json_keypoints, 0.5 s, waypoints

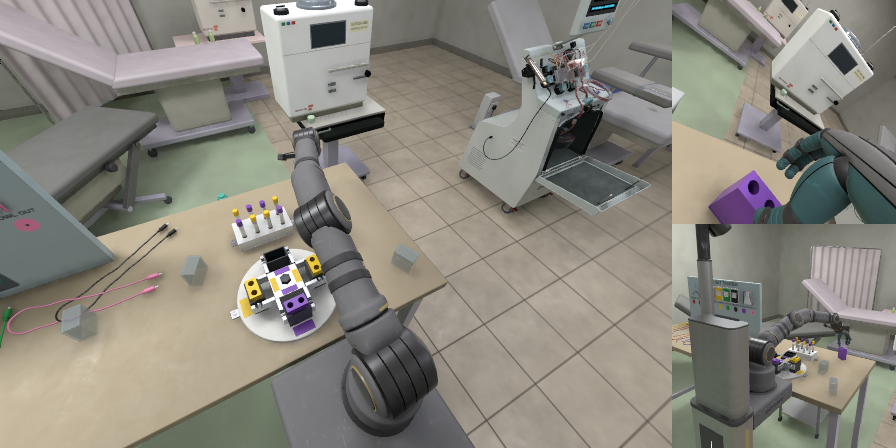R 717 -147 99, 6 -3 -100, 86 -50 7, 42, tips 12 12 104, 18 67 105, 3 67 105. Base. Camera 9 122 672, 58 -30 -76, -46 -89 0
{"arm": {"points": [709.3, -143.5, 218.3, 690.2, -132.0, 96.4, 743.9, -162.9, 100.8], "thumb": [12.5, 12.1, 104.0], "index": [17.8, 66.6, 105.0], "middle": [3.3, 67.1, 105.1]}, "base": [0.0, 0.0, 0.000]}

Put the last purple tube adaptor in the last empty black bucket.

{"arm": {"points": [708.6, -143.5, 189.7, 697.1, -134.6, 68.4, 734.3, -161.4, 71.6], "thumb": [12.5, 22.3, 104.0], "index": [17.8, 56.5, 105.0], "middle": [3.3, 56.9, 105.1]}, "base": [0.2, -0.2, 0.000]}
